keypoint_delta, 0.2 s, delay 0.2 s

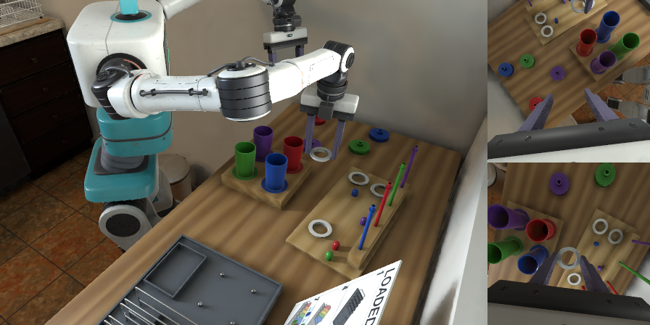R 209 576 781, 1 100 0, 93 -1 -37, 58. L 145 529 1069, 12 97 -23, -89 0 -45, 80. Base. Camera 1578, 0 62 79, 100 -1 0

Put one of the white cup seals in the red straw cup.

R443497547502498483491500517 L500500500 B500500500
